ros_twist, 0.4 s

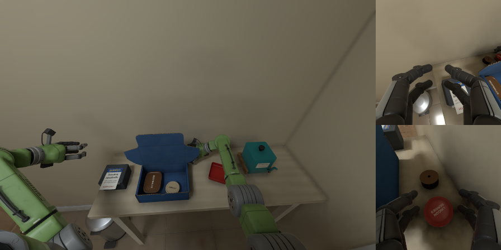R 662 33 38, 16 76 -63, 98 -20 0, 80, tips 18 -48 146, 18 48 147, -18 48 146, -18 -49 146. L 502 503 262, 75 -13 -64, -17 -98 0, 24, tips 18 20 146, 18 -20 146, -18 -19 146, -18 20 146. Base. Camera 119 5 731, 77 3 -64, 4 -100 0

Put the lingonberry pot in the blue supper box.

right_twist: {linear: {x: 0.001, y: 0.000, z: -0.001}, angular: {x: 0.00, y: 0.00, z: 0.00}}
right_gripper: {position: 0.073}
right_thumb: {thumb_x: 0.000, thumb_y: 0.012, thumb_z: 0.002}
right_index: {index_x: 0.000, index_y: -0.015, index_z: 0.000}
right_middle: {middle_x: 0.000, middle_y: -0.016, middle_z: 0.000}
right_ring: {ring_x: 0.000, ring_y: 0.016, ring_z: -0.001}
left_twist: {linear: {x: 0.000, y: 0.000, z: 0.000}, angular: {x: 0.00, y: 0.00, z: 0.00}}
left_gripper: {position: 0.024}
left_thumb: {thumb_x: 0.000, thumb_y: 0.000, thumb_z: 0.000}
left_index: {index_x: 0.000, index_y: 0.000, index_z: 0.000}
left_middle: {middle_x: 0.000, middle_y: 0.000, middle_z: 0.000}
left_ring: {ring_x: 0.000, ring_y: 0.000, ring_z: 0.000}
cmd_vel: {linear: {x: 0.000, y: 0.000}, angular: {z: 0.000}}
